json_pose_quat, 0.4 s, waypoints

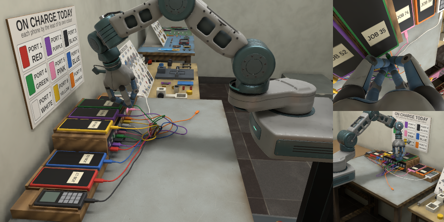R 614 -67 120, -20 -27 -94, -89 -34 29, 0, tips 0 -8 155, 16 0 158, 0 6 158, -10 0 160. Base. Camera 359 862 530, 11 -90 -42, -99 -12 0
{"arm": {"position": [0.614, -0.067, 0.120], "rotation": [0.171, 0.819, -0.548, -0.010], "gripper": 0.000, "thumb": [0.000, -0.008, 0.155], "index": [0.016, 0.000, 0.158], "middle": [0.000, 0.006, 0.158], "ring": [-0.010, 0.000, 0.160]}, "base": [0.000, 0.000, 0.000]}

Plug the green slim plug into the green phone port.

{"arm": {"position": [0.617, -0.067, 0.119], "thumb": [0.000, 0.013, 0.141], "index": [-0.022, 0.000, 0.130], "middle": [0.000, -0.031, 0.127], "ring": [0.032, 0.000, 0.126]}}
